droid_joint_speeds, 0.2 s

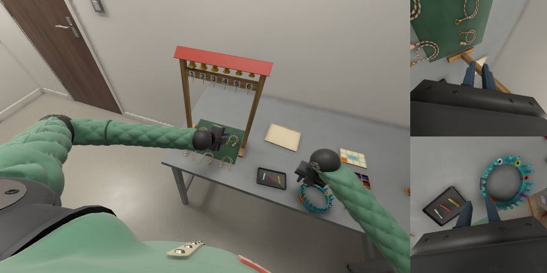R joints 10 44 -32 122 -145 100 63, 573 -295 91, 11 -9 -99, -35 -94 4, 30. L joints 47 49 -83 121 5 -50 -10, 679 85 146, 70 -38 -60, 63 -5 77, 16. Torso joints 833. Head 17 51. Camera 133 22 825, 59 18 -78, 29 -96 0

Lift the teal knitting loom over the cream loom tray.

[0.38, -0.09, -0.44, -0.20, -0.09, -0.03, 1.15, 0.73, 0.00, 0.00, 0.00, 0.00, 0.00, 0.00, 0.00, 0.86, 0.001, 0.00, 0.00]
